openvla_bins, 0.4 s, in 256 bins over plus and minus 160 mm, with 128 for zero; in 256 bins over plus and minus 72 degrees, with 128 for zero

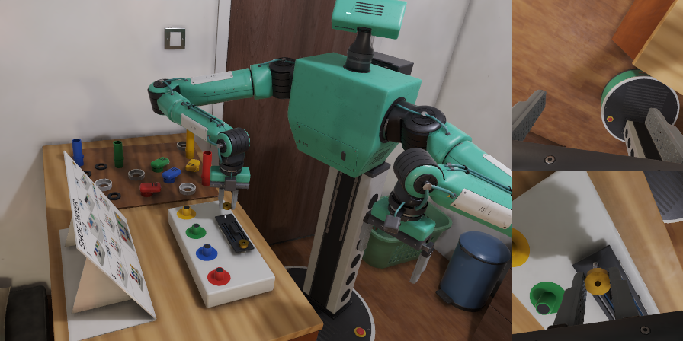R -86 102 1249, -11 86 50, 99 5 14, 25. L 271 184 860, -10 86 49, -70 -41 58, 110. Base. Camera 833, 11 -86 -49

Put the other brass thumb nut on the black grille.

125 142 136 128 128 128 0 128 128 128 128 128 128 255 128 128 128
